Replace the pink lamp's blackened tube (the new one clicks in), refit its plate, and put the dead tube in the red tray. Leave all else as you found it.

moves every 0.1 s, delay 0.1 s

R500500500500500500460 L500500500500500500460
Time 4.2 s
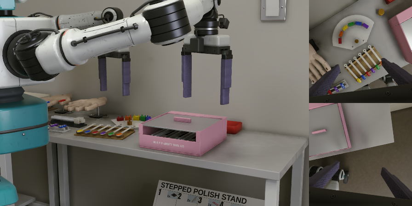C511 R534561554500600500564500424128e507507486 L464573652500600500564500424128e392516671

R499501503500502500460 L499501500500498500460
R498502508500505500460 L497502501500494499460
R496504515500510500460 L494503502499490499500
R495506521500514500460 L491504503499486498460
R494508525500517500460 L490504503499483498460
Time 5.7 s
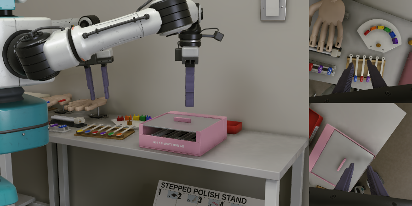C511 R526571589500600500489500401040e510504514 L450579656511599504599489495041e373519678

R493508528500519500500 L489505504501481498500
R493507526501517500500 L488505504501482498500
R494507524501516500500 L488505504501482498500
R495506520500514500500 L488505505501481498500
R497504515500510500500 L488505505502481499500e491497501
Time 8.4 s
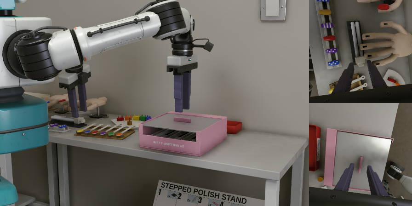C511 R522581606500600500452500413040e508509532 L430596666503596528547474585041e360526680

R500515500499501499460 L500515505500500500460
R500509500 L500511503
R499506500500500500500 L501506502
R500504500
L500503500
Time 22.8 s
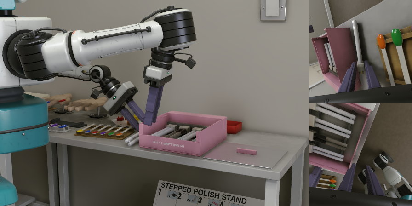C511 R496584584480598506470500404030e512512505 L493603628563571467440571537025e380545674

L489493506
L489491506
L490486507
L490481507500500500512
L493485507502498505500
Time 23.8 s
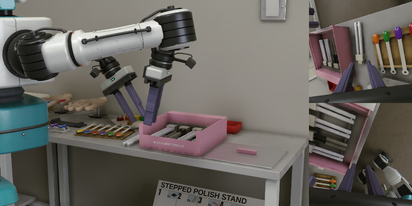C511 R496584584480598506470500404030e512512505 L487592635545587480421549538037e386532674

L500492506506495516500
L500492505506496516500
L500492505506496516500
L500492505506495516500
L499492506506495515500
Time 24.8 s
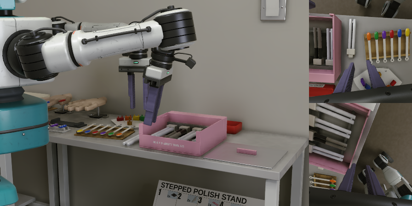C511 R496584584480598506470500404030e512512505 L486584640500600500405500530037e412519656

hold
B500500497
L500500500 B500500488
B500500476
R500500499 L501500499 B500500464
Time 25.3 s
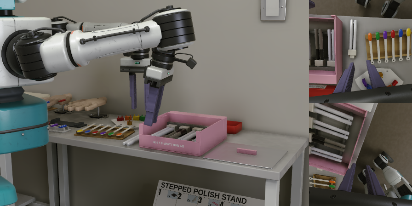C511 R497584580480598507467500406030e510512501 L489585636500600500406500533037e417519655

B500500452
L501500499 B500500443
R500500499 B500500435
L500500499 B500500429
B500500426
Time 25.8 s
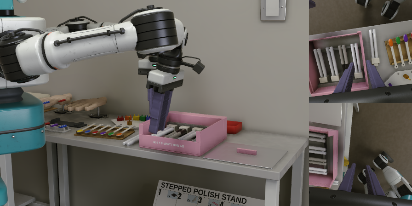C511 R501584558482598510449500414030e501512481 L505585614500600500414500551037e434519648

B500500425
R500500500 B500500426
B500500429
B500500434
B500500441
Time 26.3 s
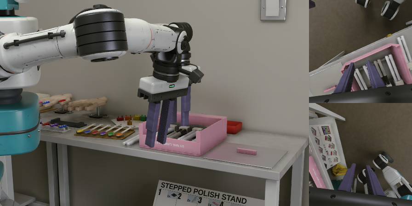C511 R499584523486598515426500433030e472512447 L520585576500600500433500574037e465519627

B500500451
B500500462
R500500501 L500500501 B500500473
R501500501 B500500486
R501500501 L500500502 B501500500
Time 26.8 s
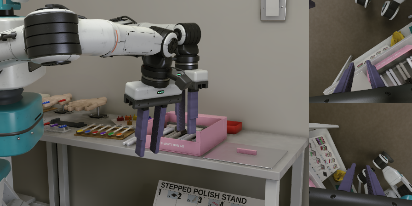C511 R495584509488598517418500443030e459512437 L522584558500600500444500583037e474519617

B505500515
R500500501 B511500531
L501500501 B517501545
R501500502 B521501557
L500500501 B523501565
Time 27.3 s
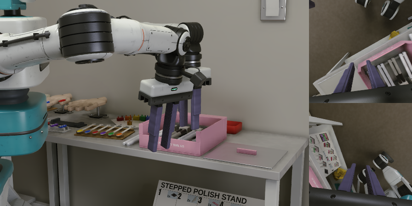C511 R504584521486598516424500435030e472512444 L526584574500600500435500576037e472519625

B524502569
B524502569
B523501565
B521501558
B517501547
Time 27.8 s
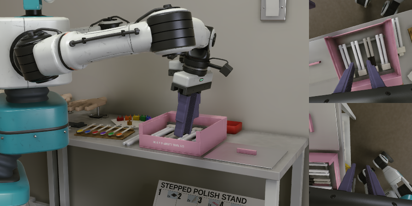C511 R520584554483598511443500418030e508512471 L527584610500600500418500557037e463519646

B512501534
R500500499 B506500518
R500500498
L500500498
hold
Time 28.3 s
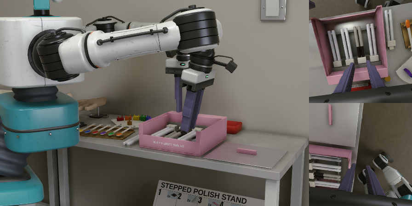C511 R523584565482598510450500413030e521512485 L526584622500600500413500550037e458519654

hold
hold
hold
R495507503501500501500 L498508501
R490516508502500503500 L497516503500499500500
R484526513503500505500 L497521503
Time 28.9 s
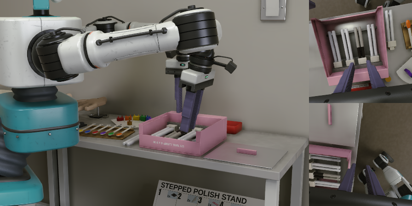C511 R522585566481598511450500413030e521513485 L526586622500600500413500550037e457519654

R479532516503499507500 L498522502
R479531515503499506500 L498522501
R484526513504500505500 L499520501
R492517511503500503500 L500517500
R499509510 L500514500
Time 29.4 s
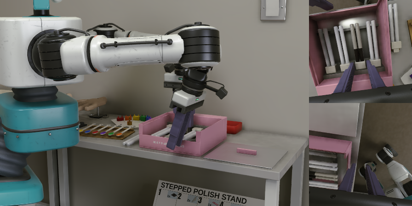C511 R512602574471594516451500413030e524523490 L524598623500600500413500549037e457526656

R501504506 L500508500
L500503500
R500500500
L500500500500500500463
hold
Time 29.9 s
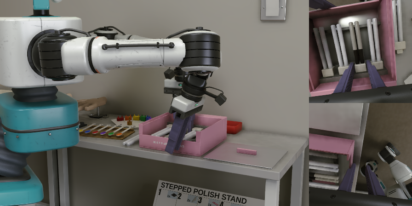C511 R512603576470594517451500413030e524523492 L524601623500600500413500549037e457527656

hold
hold
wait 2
L498500497
L496500494
L494500490
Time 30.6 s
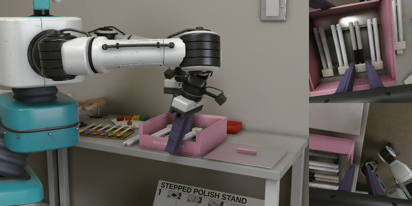C511 R512603576470594516451500413030e524523492 L524601623500600500413500549032e457527656

L493500487
L495500491
L496500494
hold
L499500499
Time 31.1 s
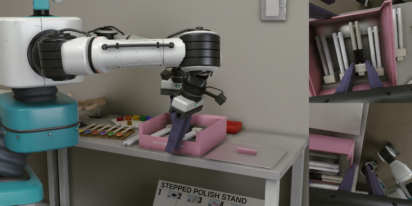C511 R512603576470594517451500413030e524523492 L522601618500600500413500549032e457527656

L500500500
hold
R500499500 L500498500
R497495495 L500491500
R492489491 L500482500500499500500
R487487492500496499500e498490494 L500479499499496501500
R483487497499491498500 L500480499497493502500
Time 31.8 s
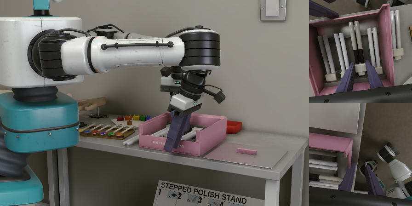C511 R511601574471594517451500413030e524522489 L521597618500600500413500549032e457525656

R479487502498486498500 L500481499494489503500
R475486506498484497500 L499482499493485503500
R474487509498483496500 L500483499492484502500
R474488511499482496500 L500484499492484502500
R474491513499482496500 L501486501492484502500
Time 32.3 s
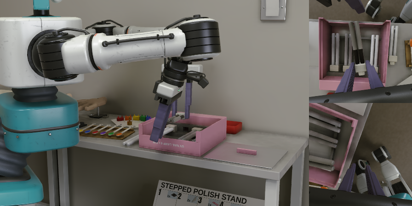C511 R499593575473596507474500403030e524516497 L521587617497599489404500528032e456522657

R475494515499483496500 L502488504492484501500
R475496517500483496500 L502492507492484501500
R476498519500483496500e496492536 L503495510492484501500
R477499520500483496500e494492537 L504497512492484500500
R478499521501483496500e492495537 L504498515492484499500
